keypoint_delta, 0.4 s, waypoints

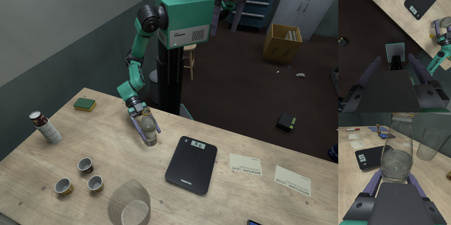R -67 603 422, 51 38 -77, -83 0 -55, 60. L 204 269 654, 0 100 0, -92 0 -40, 80. Camera 681, 1 74 67, 100 -1 0

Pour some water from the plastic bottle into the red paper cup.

R500466500496501498504501503 L500500500500500499500500499
